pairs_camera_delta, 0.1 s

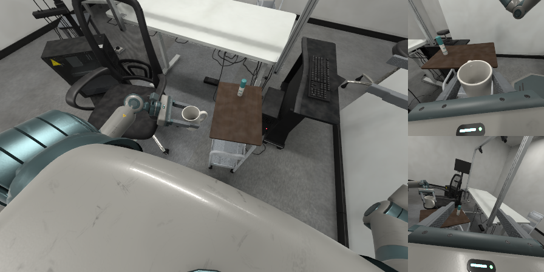R 528 -181 415, -70 -59 40, 70 -69 20, 128. L -34 -84 654, 92 17 36, 1 90 -45, 79. Camera 1204, 0 -45 -89

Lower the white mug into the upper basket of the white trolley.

R: position x=+0 y=+0 z=+0 | L: position x=-1 y=+25 z=+52 rotation rx=+0.0 ry=-0.5 rz=-0.9 grip=-10
